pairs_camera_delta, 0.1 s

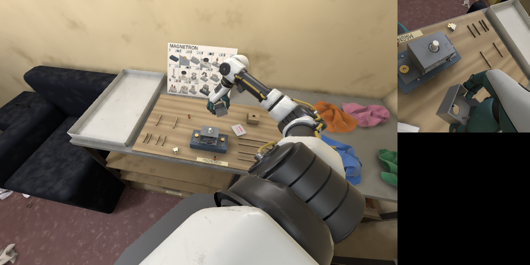R 107 -114 752, 27 53 80, -95 30 12, 49, tips 15 14 124, 24 78 125, 6 78 125, -10 42 56, -22 42 51. Base. Head -41 53. Camera 677, 0 -60 -80

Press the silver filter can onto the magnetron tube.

position x=-8 y=+8 z=-16 rotation rx=-0.1 ry=-7.6 rz=-6.8 grip=-15 thumb thumb_x=+1 thumb_y=+21 thumb_z=-4 index index_x=-1 index_y=-12 index_z=-2 middle middle_x=-1 middle_y=-11 middle_z=-3 ring ring_x=+0 ring_y=+0 ring_z=+0 little little_x=+0 little_y=+0 little_z=+0 | head pan=+0.1 tilt=+0.0
